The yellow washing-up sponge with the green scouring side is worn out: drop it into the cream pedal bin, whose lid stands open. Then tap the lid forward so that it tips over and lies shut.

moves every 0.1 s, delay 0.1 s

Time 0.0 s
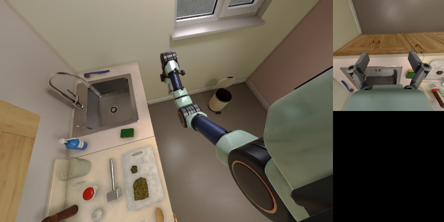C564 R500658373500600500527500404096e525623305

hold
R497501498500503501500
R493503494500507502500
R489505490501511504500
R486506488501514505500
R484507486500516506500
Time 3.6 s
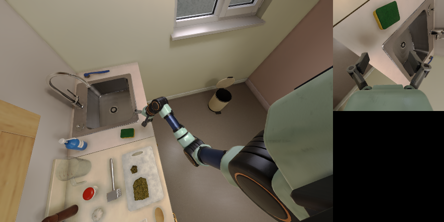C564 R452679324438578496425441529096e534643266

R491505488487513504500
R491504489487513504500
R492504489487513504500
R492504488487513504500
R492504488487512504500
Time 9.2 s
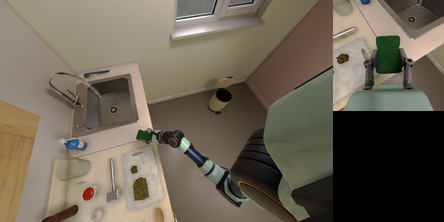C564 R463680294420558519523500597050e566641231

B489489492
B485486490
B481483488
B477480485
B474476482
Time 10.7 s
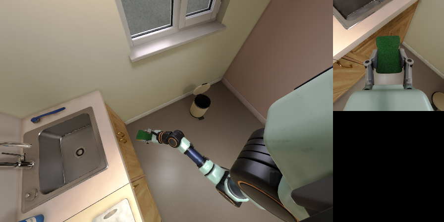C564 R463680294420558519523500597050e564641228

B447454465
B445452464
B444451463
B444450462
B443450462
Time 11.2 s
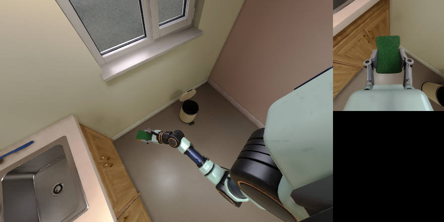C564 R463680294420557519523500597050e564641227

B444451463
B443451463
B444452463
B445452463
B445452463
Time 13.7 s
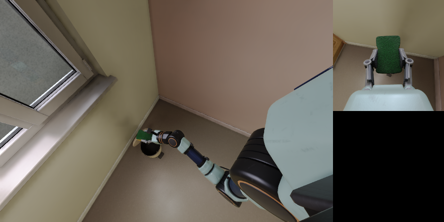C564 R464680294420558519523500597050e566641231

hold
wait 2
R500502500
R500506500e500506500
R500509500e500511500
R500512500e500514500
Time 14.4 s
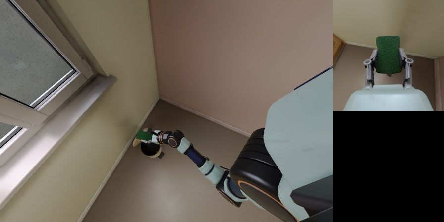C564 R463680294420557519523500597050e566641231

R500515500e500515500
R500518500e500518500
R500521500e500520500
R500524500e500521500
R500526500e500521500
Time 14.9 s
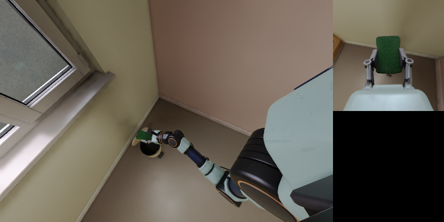C564 R463680294420558519523500597050e566641231

R500524500e500521500
R500521500e500521500
R500520500e500521500
R500519500e500520500
R500520500e500520500
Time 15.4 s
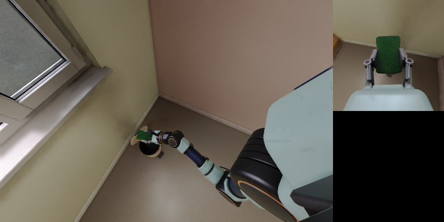C564 R463682294420557519523500597050e566641231

R500520500e500520500
R500520500e500520500
R500520500e500521500
R500521500e500521500
R500520500e500521500
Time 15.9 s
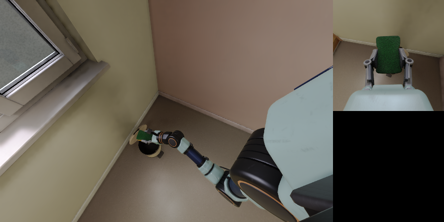C564 R463682294420558519523500597050e566641231

R500520500e500521500
R500521500e500521500
R500521500e500520500
R500520500e500520500
R500520500e500520500
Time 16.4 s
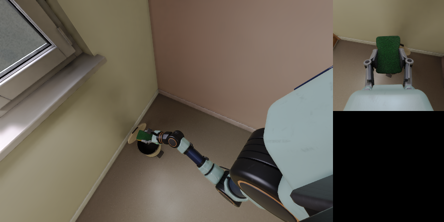C564 R463682294420558519523500597050e566641231

R500519500e500520500
R500519500e500520500
R500520500e500520500
R500520500e500520500
R500520500e500520500
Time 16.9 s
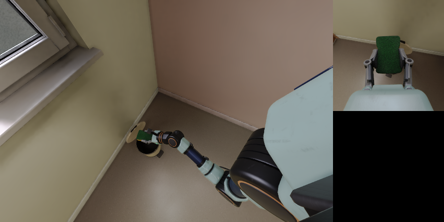C564 R463681294420558519523500597050e566641231

R500521500e500520500
R500520500e500520500
R500520500e500521500
R500520500e500521500
R500521500e500520500
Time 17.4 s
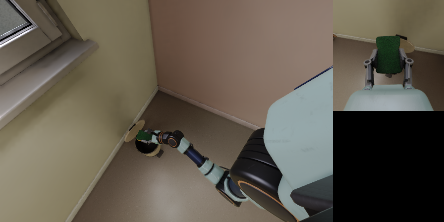C564 R463682294420558519523500597050e566641231

R501520500e500520500
R500519500e500520500
R500520500e500521500
R500521500e500521500
R500521500e500520500
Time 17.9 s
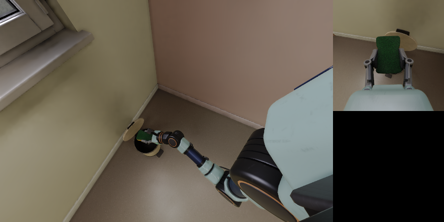C564 R463681294420558519523500597050e566641231

R500520500e500520500
R500519500e500520500
R500520500e500520500
R500520500e500520500
R500519500e500520500
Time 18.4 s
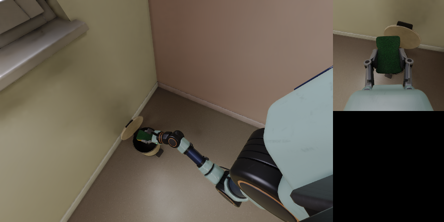C564 R463682294420558519523500597050e566641231

R500518500e500520500
R500516500e500520500
R500513500e500518500
R500510500e500513500
R500507500e500507500
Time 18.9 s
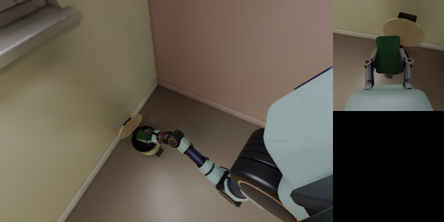C564 R463680294420558519523500597050e566641231

hold
hold
R497512503
R492524506
R488532509500499500500
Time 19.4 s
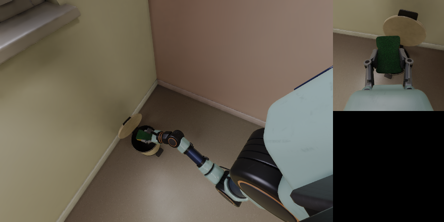C564 R463682294420558519523500597050e565642232

R487538511
R486543512
R486546512500499500500
R486547511
R487548511
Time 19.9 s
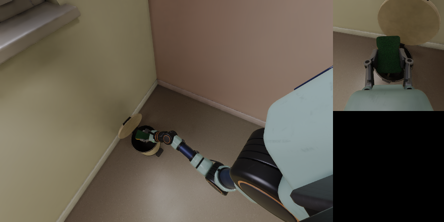C564 R456703300420557518522500598050e555645241

R489548509
R491546508500499499500
R493542506
R495535505
R497528502
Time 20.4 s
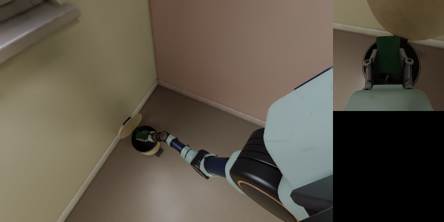C564 R450727305419557517520500598050e540645255

R499520502500500499540
R500512501500500499540
R500505501500500499540
R500502499500499500536
R500501499
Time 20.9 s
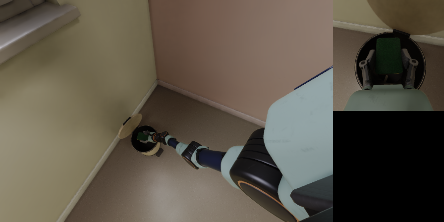C564 R449736306420557517521500598070e531643263

R500500500500500500500
hold
R500500500
hold
hold
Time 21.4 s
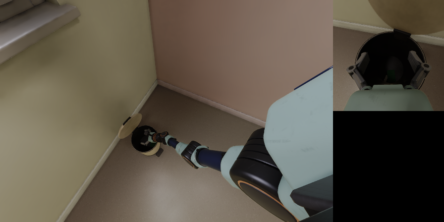C564 R449736305420557516520500598096e530643264

hold
R496487499
R492473498
R490461497
R488454498
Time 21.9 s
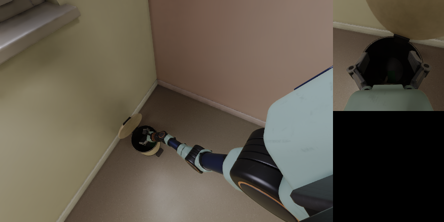C564 R447729305420558516520500598096e535644259

R486448498
R486447497
R486445497
R485446497500500500500
R484447498
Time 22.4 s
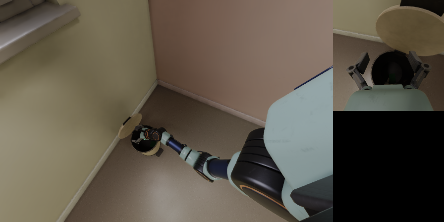C564 R440701304420558517520500598096e544646250

R482447499
R477456505
R470463512
R464477521
R463492525
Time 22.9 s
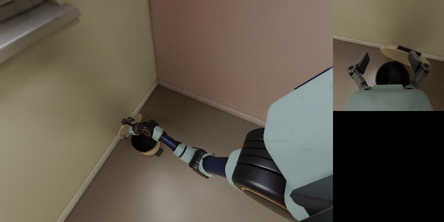C564 R427677307420558517520500598096e539645254

R466504523
R471513518
R479522510
R487526502
R503518492
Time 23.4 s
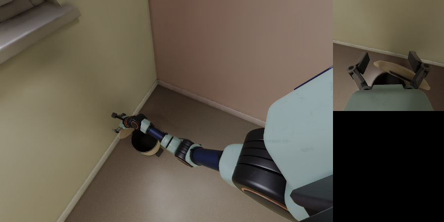C564 R411682316420558516520500598096e523641265

R518510484
R528505479
R531504477
R534506475
R537508473
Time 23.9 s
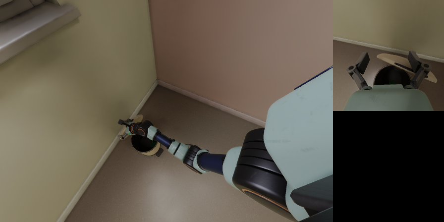C564 R423687307420558517520500598096e532644258

R539503472
R539495474
R534484479
R530476483
R528472485500499500500
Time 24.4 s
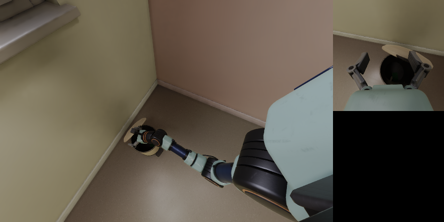C564 R443683294420558517520500598096e553645245

R525475486
R520479489
R515485492
R507492496
hold
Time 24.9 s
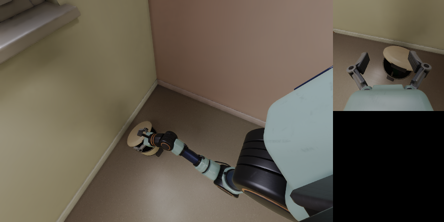C564 R454672288420558516520500598096e564643237

hold
R500500500
hold
hold
hold
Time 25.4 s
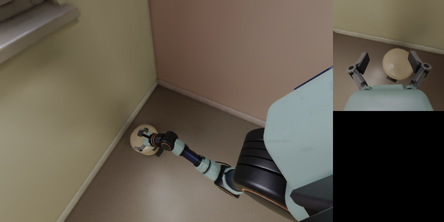C564 R454672288420558516520500598096e565643237

hold
hold
hold
hold
hold
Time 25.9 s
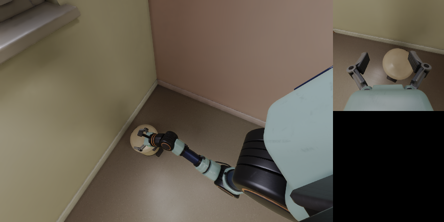C564 R454672288420558516520500598096e565643237

hold
hold
hold
hold
hold
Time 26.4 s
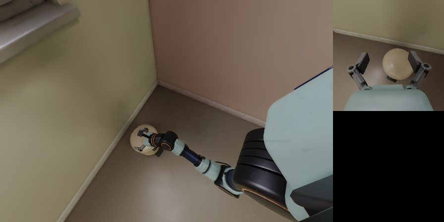C564 R454672288420558516520500598096e565643237

done
